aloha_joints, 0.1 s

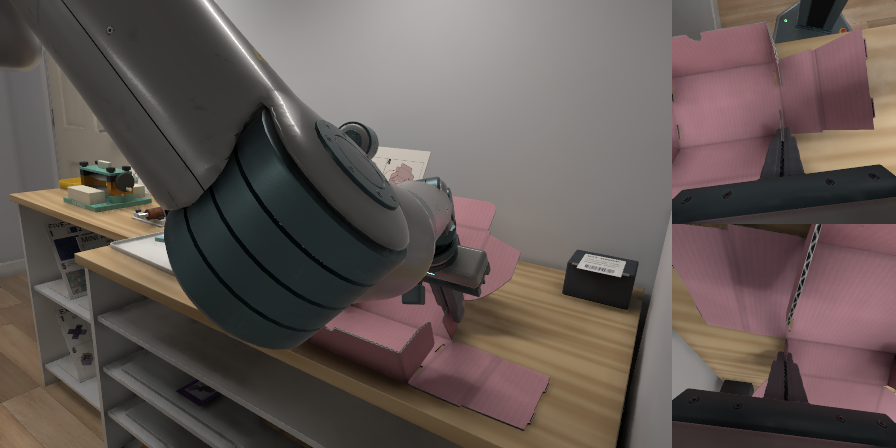R joints 22 45 -45 99 31 -47 24, 648 -284 54, 60 22 -77, -34 94 0, 2. L joints 43 -2 -56 68 42 -98 73, 565 -69 49, -14 -5 -99, -34 94 0, 2. Torso joints 906. Base. Camera 104 -730 375, 55 80 -26, 83 -56 4
[0.750, -0.032, -0.979, 1.184, 0.733, -1.713, 1.266, 0.02, 0.382, 0.778, -0.793, 1.720, 0.546, -0.812, 0.424, 0.02, 0.906, 0.000, 0.000, 0.000]

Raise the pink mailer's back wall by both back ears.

[0.751, -0.032, -0.980, 1.184, 0.733, -1.715, 1.267, 0.00, 0.378, 0.778, -0.791, 1.714, 0.543, -0.797, 0.423, 0.20, 0.906, 0.000, 0.000, 0.000]
